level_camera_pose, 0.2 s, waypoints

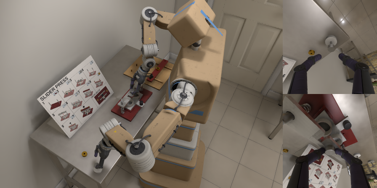R -54 1089 962, -41 90 -13, 30 0 -95, 24, tips 0 -20 146, 0 21 146. L -223 1119 517, -41 91 -9, 22 0 -98, 46, tips 0 32 146, 0 -31 147. Base. Camera 1200, 0 76 65, 100 0 0
R487772490459590487530500405024t500500500i500500500 L444780379459591491522500402046t500500500i500500500 B500500500

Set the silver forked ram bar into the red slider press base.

R487771491459590487530500405043t500488500i500512500 L444784378459591491521500402036t500495500i500506500
